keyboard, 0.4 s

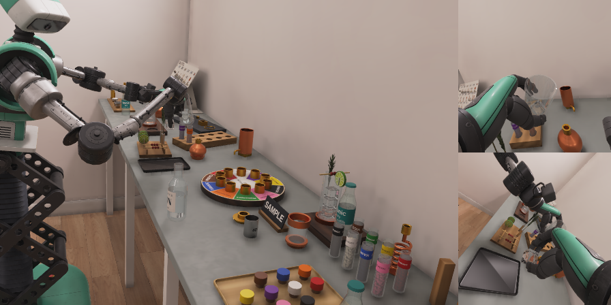R -189 383 1539, 0 94 33, -18 -32 93, 25, tips 14 26 124, 24 65 126, 6 67 125, -10 42 56, -21 41 52. L -156 368 1707, 70 70 16, -45 60 -66, 53, tips 17 -13 125, 23 -81 125, 6 -81 125, -10 -43 56, -22 -42 51. Base. Camera 568, 2 30 95, 100 -7 0

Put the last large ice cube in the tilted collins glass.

R> d22 r70 w37 i11 e11 j2 x15 ring -1 1 -1 little -1 1 -1 L> x15
